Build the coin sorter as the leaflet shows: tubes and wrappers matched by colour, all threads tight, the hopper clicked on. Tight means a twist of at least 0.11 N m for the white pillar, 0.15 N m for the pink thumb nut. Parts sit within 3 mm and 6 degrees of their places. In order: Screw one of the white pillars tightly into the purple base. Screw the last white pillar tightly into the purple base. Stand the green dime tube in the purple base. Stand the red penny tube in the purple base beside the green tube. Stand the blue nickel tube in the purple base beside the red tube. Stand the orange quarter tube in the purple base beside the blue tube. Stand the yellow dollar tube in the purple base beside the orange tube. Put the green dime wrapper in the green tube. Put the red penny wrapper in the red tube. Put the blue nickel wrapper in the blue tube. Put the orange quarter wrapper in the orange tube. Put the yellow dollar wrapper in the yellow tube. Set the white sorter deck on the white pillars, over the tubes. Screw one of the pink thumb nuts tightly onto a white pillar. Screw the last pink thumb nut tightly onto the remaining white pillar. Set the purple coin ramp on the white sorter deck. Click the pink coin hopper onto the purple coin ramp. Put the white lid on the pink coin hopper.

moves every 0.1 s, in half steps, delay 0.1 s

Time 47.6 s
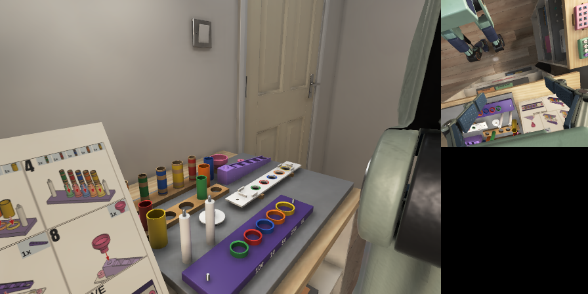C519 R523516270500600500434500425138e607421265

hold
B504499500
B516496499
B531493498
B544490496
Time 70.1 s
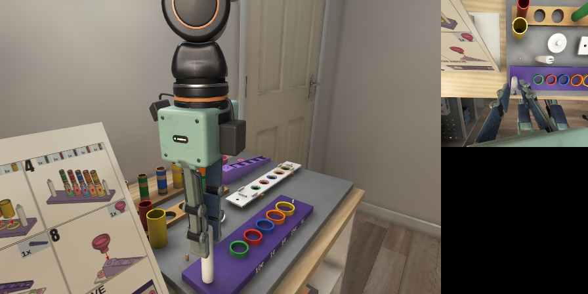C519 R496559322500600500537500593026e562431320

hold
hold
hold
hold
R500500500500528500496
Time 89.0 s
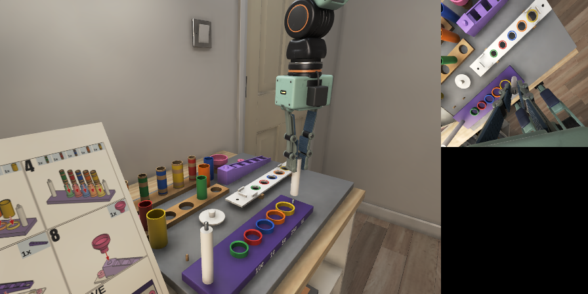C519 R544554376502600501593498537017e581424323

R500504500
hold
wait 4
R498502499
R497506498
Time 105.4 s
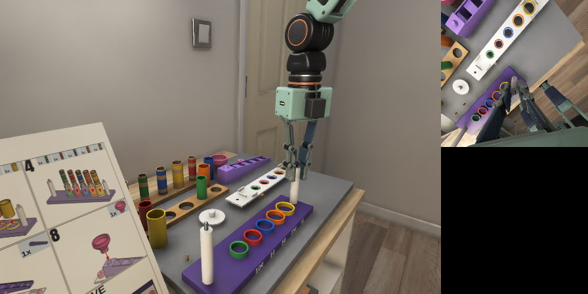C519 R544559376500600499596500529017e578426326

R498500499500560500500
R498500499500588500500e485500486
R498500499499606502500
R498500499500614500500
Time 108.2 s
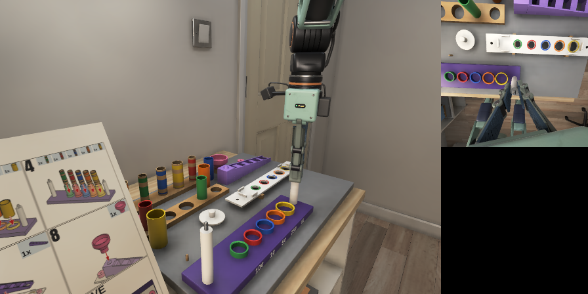C519 R544559376500600500550499587017e538444301

R498506496497612498500
R498506496497594498500
R498506496498570499510
R498506496498538499509
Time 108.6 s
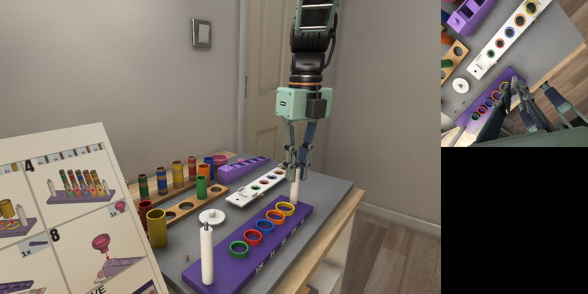C519 R544559377500600500597500524017e530453297

hold
hold
R502500501500494500500
R500500500500472500500
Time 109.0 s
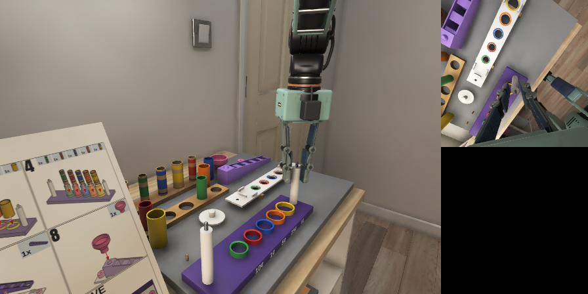C519 R544560376500600499600500508026e528456297

R500500500502442501500
R500500500501412503500
R500500500501396503500e533462515
R501498503502386501500
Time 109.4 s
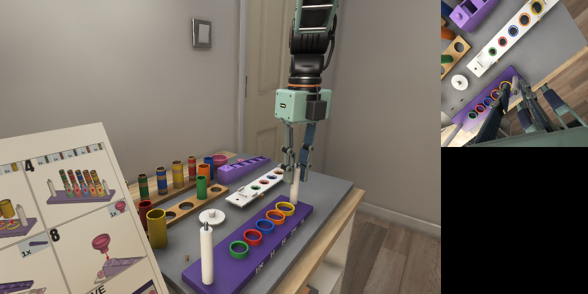C519 R544560376500600500589500546026e532450299

R500498500502384501500
R500498500502384501500
R500498500502384501500
R500498500502384501500
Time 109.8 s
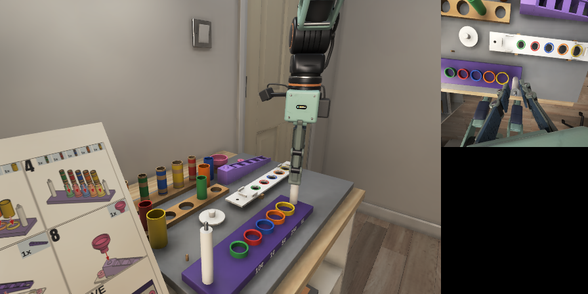C519 R544560376500600500524500597026e541442303

R500498500502384501500
R500500500502386501500e540474524
R500500500500384500500
R500500500500384500500
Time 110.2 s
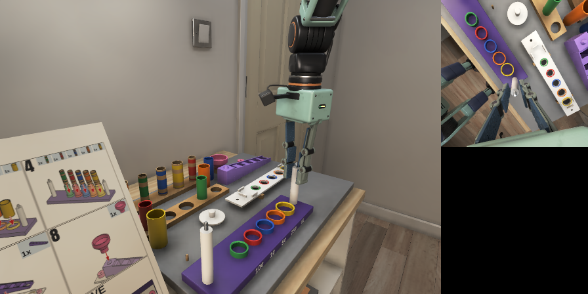C519 R544560376500600500442500581026e551434308

R500498500502386501500
R500498500502384501500
R500500500500386500500
R500500500500386500500e526492518
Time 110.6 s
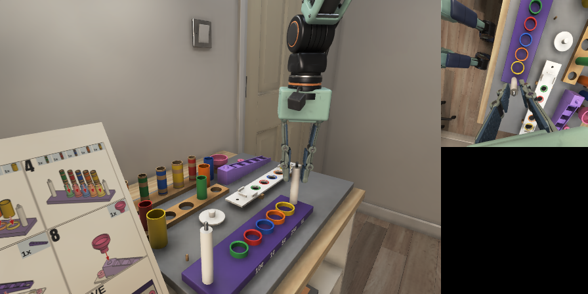C519 R544560376500600501400500508026e560430313

R500500500500384500500
R500498500500386500500
R502498501500384500500
R502500501499386502500
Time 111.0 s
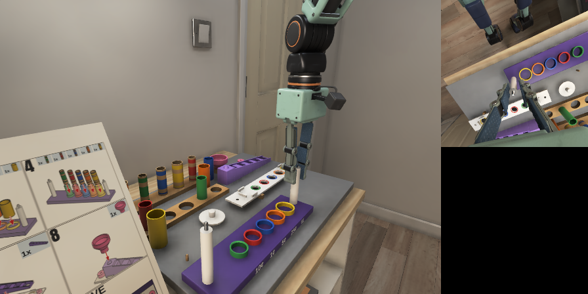C519 R543560376500600500430500429026e566428317

R500500500502386501500
R500500500502386501500
R501500498500386500500
R502500501500384500500e513498510
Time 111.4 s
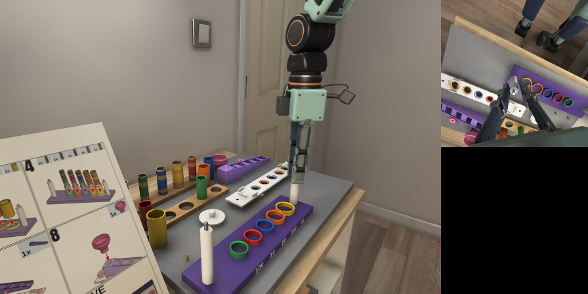C519 R543559376500600500508500400026e571427320

R502500501500384500500
R500500500500386500500
R501500503502384501500
R499500502502386501500
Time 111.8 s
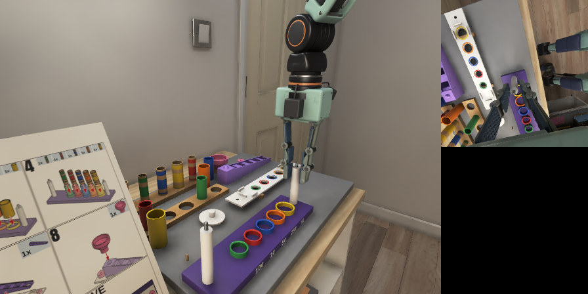C519 R544560376500600500581500441026e574426323

R500500500500388500500
R500500500500406500500
R502500501500430500486
R500498500500462500500
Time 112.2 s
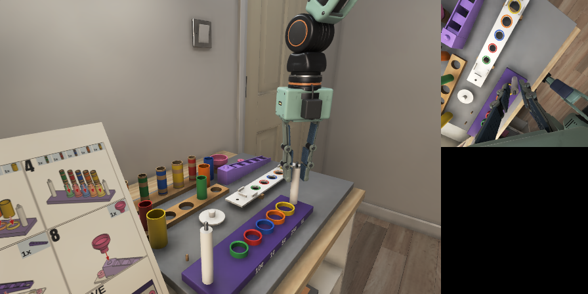C519 R544560376500600500599500517026e578426325

hold
R500500500
hold
R500500500500500500493
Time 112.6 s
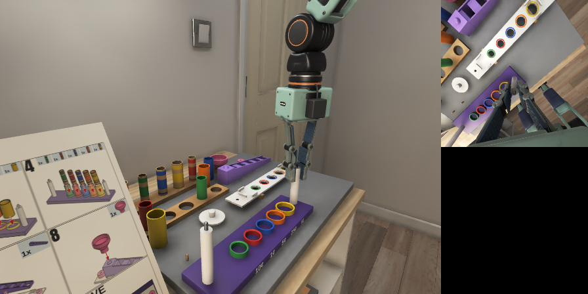C519 R544560376500600500594500534017e579426326

R500500500500500500504
hold
hold
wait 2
R500500500500528500500
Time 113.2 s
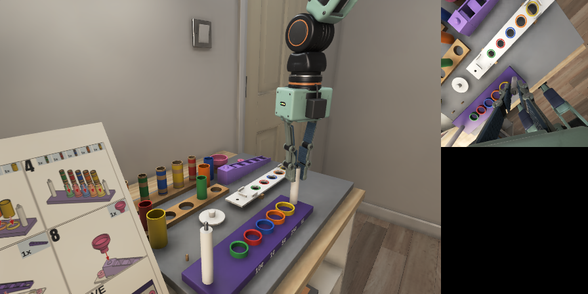C519 R544560376500600500594500533017e579426326

R500500500500560500500
R501500498500590500500
R501500498500608500500e481500484
R501500498500614500500
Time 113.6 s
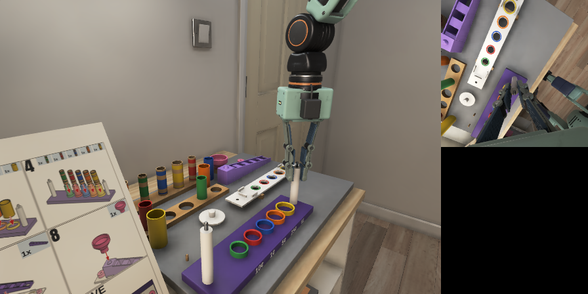C519 R544560376500600500600500494017e577426325

R501500498500616500500
R499502497500616500500
R499502497500616500500
R499502497499618502500
